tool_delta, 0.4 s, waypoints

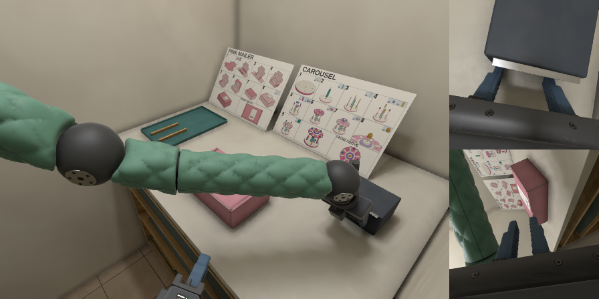R -55 457 254, 26 23 94, -21 96 -18, 18. L 328 552 447, 45 86 25, 61 -10 -78, 60. Base. Camera 589, -2 58 81, 100 3 0

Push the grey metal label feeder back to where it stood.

R500500500500500500500 L474504426500502499500 B500500500
